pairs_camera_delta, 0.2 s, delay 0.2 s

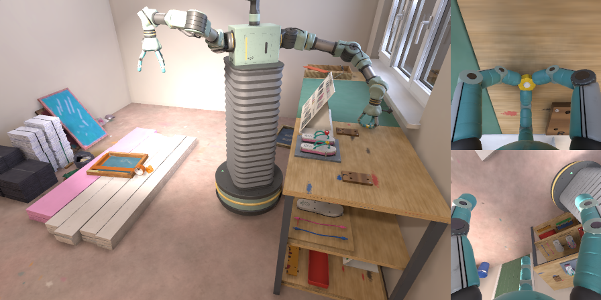R -372 -439 1364, 2 86 52, 98 -13 17, 142, tips 0 -82 147, 71 41 147, -71 41 147. L 854 -135 1540, 2 86 51, 22 50 -84, 19, tips 0 18 131, 14 -8 131, -15 -9 131. Base. Camera 709, -3 -86 -52

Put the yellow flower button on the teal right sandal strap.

R: position x=-1 y=+0 z=+1 rotation rx=+0.0 ry=+0.1 rz=-0.1 | L: position x=-16 y=-69 z=-55 grip=-15 thumb thumb_x=+0 thumb_y=-3 thumb_z=-2 index index_x=-5 index_y=+2 index_z=-3 middle middle_x=+6 middle_y=+3 middle_z=-3 | base forward=+0 left=+0 turn_left=+0.0
